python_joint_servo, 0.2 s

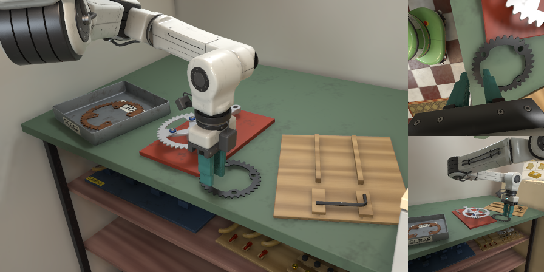R joints -54 79 111 132 -69 -88 -8, 580 -33 50, -4 9 -100, 96 28 -1, 29. Torso joints 524. Base. Camera 131 -680 575, 49 72 -48, 80 -60 -9
arm.servo_j([-0.941, 1.375, 1.942, 2.305, -1.197, -1.532, -0.135])
arm.gripper.move(0.029)
torso.move(0.524)
base.move(0.000, 0.000, 0.000)

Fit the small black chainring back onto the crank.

arm.servo_j([-0.940, 1.374, 1.954, 2.300, -1.184, -1.523, -0.109])
